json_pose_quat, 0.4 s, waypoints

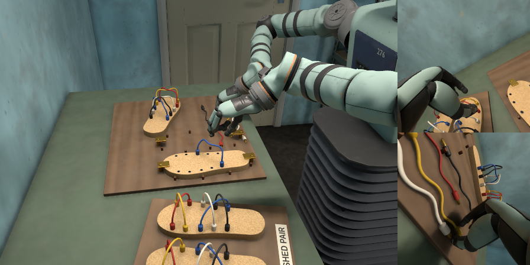R 431 -283 23, 0 -42 -91, 100 -3 2, 11, tips 11 22 104, 13 57 105, 5 37 62. L 527 136 207, 25 -19 -95, -95 -25 -20, 15, tips 12 -20 104, 13 -59 105, 5 -37 62. Base. Camera 650 758 632, -10 -82 -56, -99 12 0
{"right": {"position": [0.431, -0.283, 0.023], "rotation": [0.157, 0.702, 0.678, -0.150], "gripper": 0.011, "thumb": [0.011, 0.022, 0.104], "index": [0.013, 0.057, 0.105], "middle": [0.005, 0.037, 0.062]}, "left": {"position": [0.527, 0.136, 0.207], "rotation": [0.003, -0.774, 0.613, -0.159], "gripper": 0.015, "thumb": [0.012, -0.020, 0.104], "index": [0.013, -0.059, 0.105], "middle": [0.005, -0.037, 0.062]}, "base": [0.000, 0.000, 0.000]}

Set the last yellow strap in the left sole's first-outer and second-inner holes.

{"right": {"position": [0.431, -0.283, 0.021], "rotation": [0.156, 0.702, 0.679, -0.150], "gripper": 0.000, "thumb": [0.013, 0.030, 0.103], "index": [0.014, 0.052, 0.104], "middle": [0.005, 0.037, 0.057]}, "left": {"position": [0.528, 0.136, 0.207], "rotation": [-0.001, -0.772, 0.614, -0.160]}, "base": [0.000, 0.000, -0.001]}
